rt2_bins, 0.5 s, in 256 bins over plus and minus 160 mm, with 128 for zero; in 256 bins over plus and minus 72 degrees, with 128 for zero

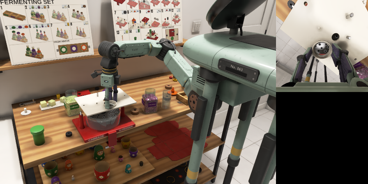R 491 331 137, 1 1 -100, 71 -70 0, 60. Base. Camera -340 696 632, 76 -47 -44, -52 -86 3

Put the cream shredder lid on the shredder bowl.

0 110 146 126 128 128 128 148 128 128 128
